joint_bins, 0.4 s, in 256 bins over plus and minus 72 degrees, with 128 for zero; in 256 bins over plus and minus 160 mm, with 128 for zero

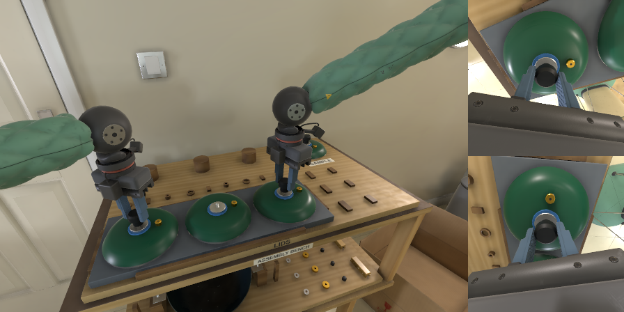R joints 134 31 -128 123 -64 62 147, 610 -69 109, 1 0 -100, -96 -29 -1, 34. L joints 116 65 -107 125 102 -89 -154, 612 315 111, 0 0 -100, -53 -85 0, 34. Torso joints 472. Base. Camera 182 187 455, 85 -23 -47, -28 -96 -4

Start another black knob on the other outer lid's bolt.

128 128 128 128 128 128 128 103 128 128 128 128 128 128 128 114 128 128 128 128
